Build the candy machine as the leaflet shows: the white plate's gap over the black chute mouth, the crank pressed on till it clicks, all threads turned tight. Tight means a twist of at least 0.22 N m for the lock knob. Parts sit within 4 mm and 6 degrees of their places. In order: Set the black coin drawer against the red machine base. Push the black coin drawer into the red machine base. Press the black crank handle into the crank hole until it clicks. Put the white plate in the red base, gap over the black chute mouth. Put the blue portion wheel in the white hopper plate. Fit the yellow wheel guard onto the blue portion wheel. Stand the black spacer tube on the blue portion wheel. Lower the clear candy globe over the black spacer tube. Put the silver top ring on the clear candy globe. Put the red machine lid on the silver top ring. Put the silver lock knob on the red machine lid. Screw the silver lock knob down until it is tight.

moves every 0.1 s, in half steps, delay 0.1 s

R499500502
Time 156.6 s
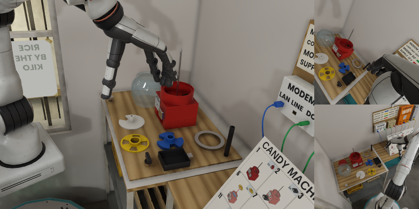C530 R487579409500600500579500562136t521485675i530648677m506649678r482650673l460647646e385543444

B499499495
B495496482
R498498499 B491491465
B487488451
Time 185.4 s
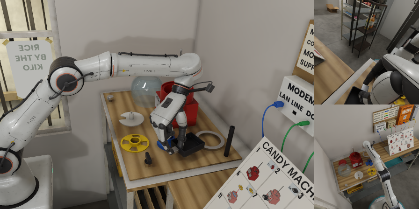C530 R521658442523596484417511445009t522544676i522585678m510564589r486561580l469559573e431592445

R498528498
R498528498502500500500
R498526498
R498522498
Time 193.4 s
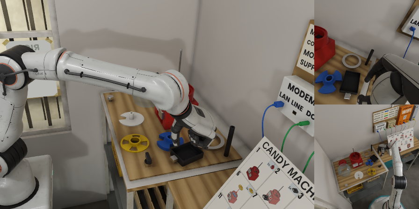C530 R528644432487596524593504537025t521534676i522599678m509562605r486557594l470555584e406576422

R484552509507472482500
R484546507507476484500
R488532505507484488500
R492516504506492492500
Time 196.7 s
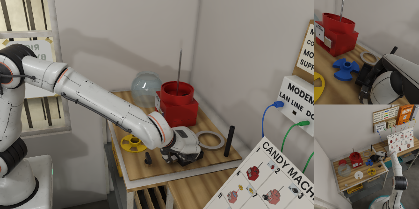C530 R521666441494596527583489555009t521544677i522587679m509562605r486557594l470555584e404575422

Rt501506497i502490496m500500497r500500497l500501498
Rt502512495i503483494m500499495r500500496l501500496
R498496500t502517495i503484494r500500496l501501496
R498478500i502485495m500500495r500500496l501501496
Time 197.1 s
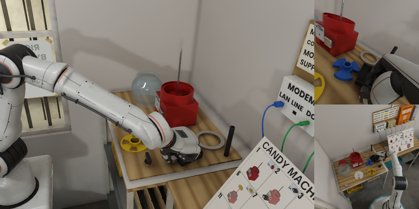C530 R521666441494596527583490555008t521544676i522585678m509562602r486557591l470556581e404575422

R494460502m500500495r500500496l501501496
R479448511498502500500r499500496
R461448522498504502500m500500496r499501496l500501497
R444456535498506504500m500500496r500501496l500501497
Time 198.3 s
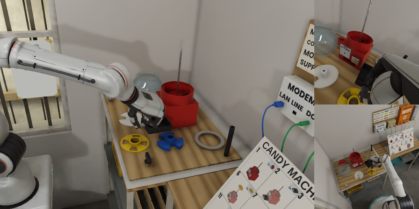C530 R488647470488597523592502540009t521544676i522584678m509564590r486560580l469559572e364571427

R451492589499516512500
R463498592499516512500
R475504589497514512500
R486510575497512510500
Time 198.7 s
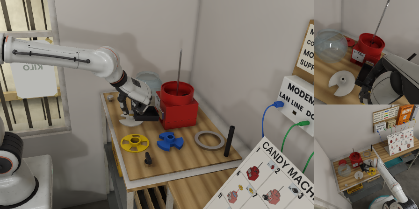C530 R478646490482596522595511528009t521544676i522584678m509564589r485560579l469560572e364571424

R495512554500510506500
R506518530502506504500
R513522509
R510516499
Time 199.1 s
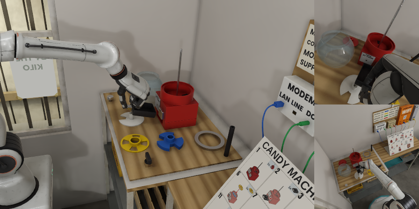C530 R477650500479595521596516522009t521544676i522584678m509564589r485560579l469560572e369570426

hold
R500498498
hold
hold
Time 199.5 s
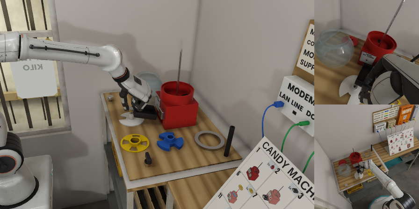C530 R478651500479595522596516523009t521544676i522584678m509564589r485560579l469560572e370570426

hold
R500498498
R502498496
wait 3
R502508498498500504500
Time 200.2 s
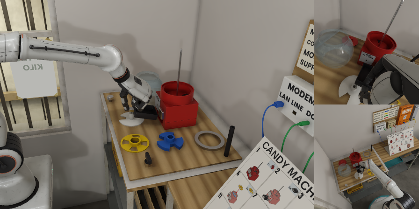C530 R478651500479595522596516523009t521544676i522584678m509564589r485560579l469560572e370570426

R506516498496502508500
R508518498496502508500
R510516499498500506500
R514516501
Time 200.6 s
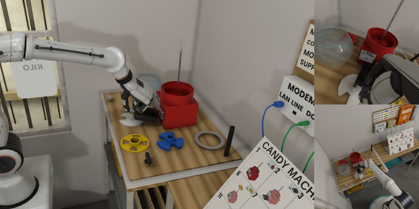C530 R479655499474595520595521521009t521544676i522584678m509564589r485560579l469560572e374570428

R514516503502500498500
R512514503502500492500
R508512502501500488500
hold
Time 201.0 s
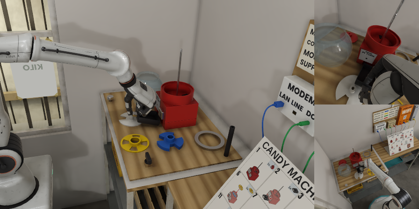C530 R483658500476595521596519522009t521544676i522584678m509564589r485560579l469560572e376570429

R500498500502502496500
R498488506
R497480512
R496482508
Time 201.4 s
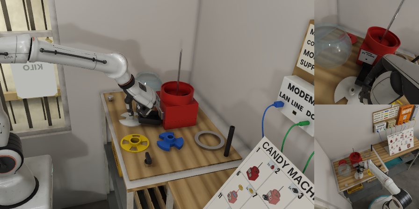C530 R483657502479595522596516521009t521544676i522584678m509564589r485560579l469560572e375570429

R498494502
R502502500502498494500
R504510498503496488500
R506518496505496484500
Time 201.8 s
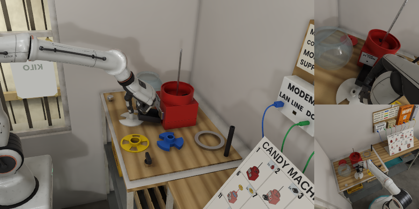C530 R483657502482596522597513522009t522544676i522585678m509564589r485560579l469560572e374570428

R510520493507496480500
R506512496505496486500
hold
hold
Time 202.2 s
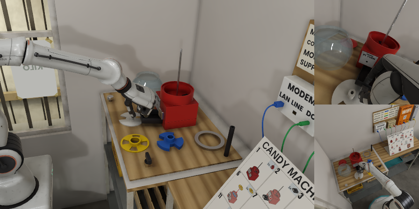C530 R485660502491597524597502526009t522544676i522585678m509564589r485560579l469560572e372570427

R500498498
R502500498
R508502498500500498500
R514504499502498496500
R518504499502496494500
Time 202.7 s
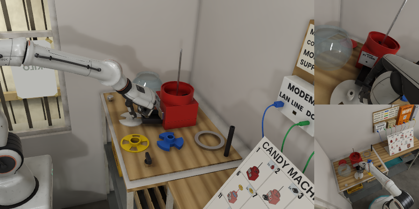C530 R487661502492597525597501526009t522544676i522585678m509564589r485560579l469560572e373570427

R520506499502494494500
R520504499502496494500
R516504499502498496500
hold
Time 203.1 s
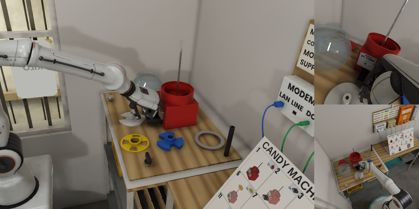C530 R491662502495597525596497529009t522544676i522585678m509564589r485560579l469560572e375570429

R502500498
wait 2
Rt502513497i502489497
Rt501504499i501496499
Rt500499500i500501500
Rt500499500
Rt500498500i499502500
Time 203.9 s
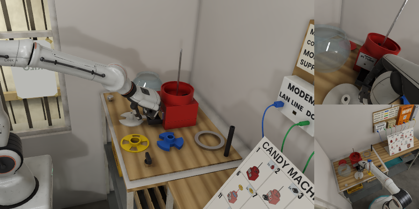C530 R492663502495597526596497529012t522542676i522586678m509564589r485560579l469560572e376570429

Rt500498500i499502500
Rt500495500i499507500m500499502r500499502l500499502
Ri500507500m500501505r501496504
Rt500498500m500500507r500498509l501497507
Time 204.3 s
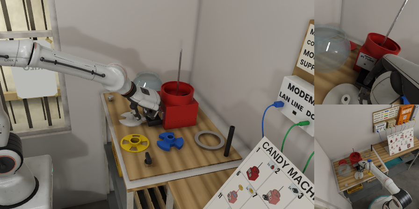C530 R492663502495597526596497529019t521538676i522593678m509564591r486559581l468559573e376570429

Rm500496508r500499506l502496506
Ri499501500m499498509r500500504l501498507
Ri499501500m499501505r500500503l501499505
Rm499502505r500500503l500501504
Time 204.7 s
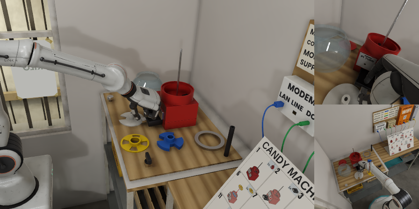C530 R492663502495597526596497529019t521538676i522595678m509562601r486557588l469555581e375570429

Rm500500503r500500503l501500503
Rm500500503r500500503
R500494498t500497500i500503500m500500502r500500503
R500478498m500500502
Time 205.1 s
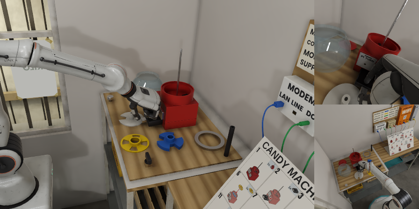C530 R491662502495597526596497529020t521537676i522595678m509562604r486557593l470555584e375570429

R500460498500502500500
R498452494502510500500
R494452492502518502500
R491456488502526504500
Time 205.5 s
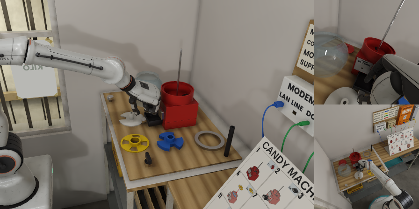C530 R491653501497596527598497522024t521535676i522598678m509562606r486557593l470555584e371570427

R489464489502532504500
R489468487502536504500
R489468487502536502500
R489468487502536502500
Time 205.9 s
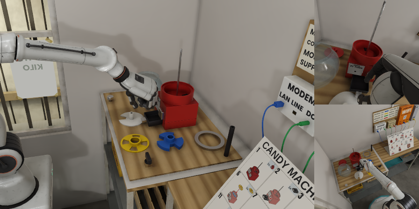C530 R489646499502595530600499496024t521535676i522598678m509562606r486557593l470555584e366570423

R489470489502536502500
R491478490502536502500
R492486492502538502500
R492492496502538502500
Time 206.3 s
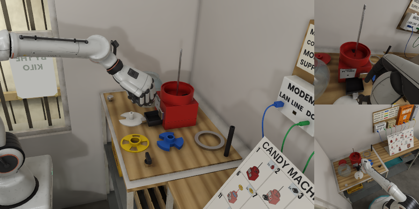C530 R488641497510595531595500468024t521535676i522598678m509562606r486557593l470555584e365571421

R494498498502538502500
R494506500502536500500
R494512504500536500500
R496518506500536500500
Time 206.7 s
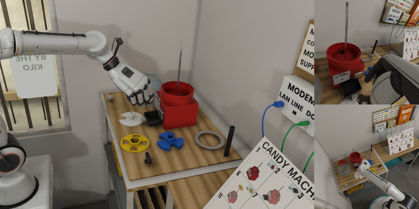C530 R487641497519594528582501443024t521535676i522598678m509562606r486557593l470555584e369570423

R498524508500538500500
R496528508500538500500
R497530510500538500500
R499530510500536498500
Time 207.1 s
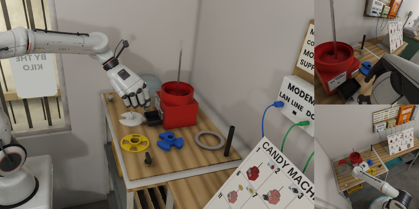C530 R487646498527594522563500422024t521535676i522598678m509562606r486557593l470555584e377570431

R499530510500536498500
R498528508502534498500
R498528508502532498500
R500530506500528500500
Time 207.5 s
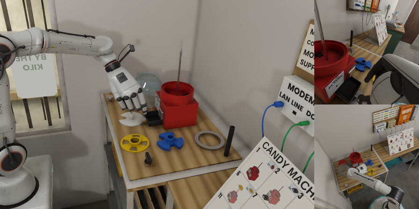C530 R487653500534593515540500408024t521535676i522598678m509562606r486557593l470555584e384571440

R502534506500520500500
R504540504500512500500
R506542502
R516530503
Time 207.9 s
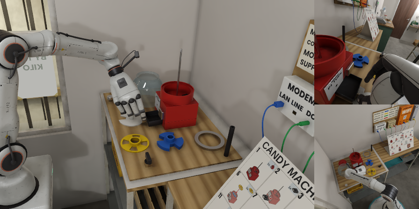C530 R488661501536593511530499404024t521535676i522598678m509562606r486557593l470555584e389573447

R528514507502498498500
R539504510504500496500
R545504512504500494500
R543502512502500492500
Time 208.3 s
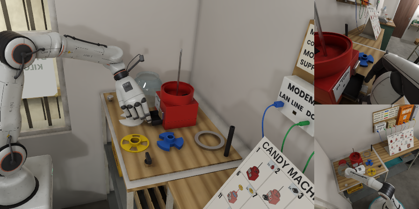C530 R496664504538592512530500405024t521535676i522598678m509562606r486557593l470555584e393575451

R532502508503498490500
R520502505505500486500
R510502501505500486500
R506500502503500486500
